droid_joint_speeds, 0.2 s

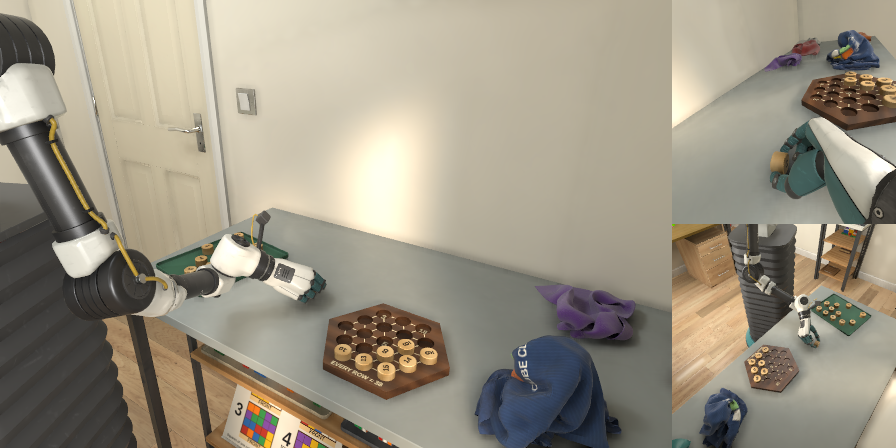R joints -7 16 74 -46 -52 152, 402 -480 801, 68 -20 -71, -28 -96 0, 17, tips 15 24 124, 15 70 125, 6 44 74, -10 40 66, -21 39 60. Torso joints 446. Base. Camera -492 -715 1359, 90 18 -40, 19 -98 -1

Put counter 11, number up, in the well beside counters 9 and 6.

[0.00, 0.00, 0.00, 0.00, 0.00, 0.00, 0.86, 0.000, 0.006, 0.000, 0.000, -0.012, -0.004, 0.000, 0.000, 0.000, 0.000, 0.000, -0.005, 0.000, 0.000, 0.000, 0.000, 0.000, 0.000, 0.00]
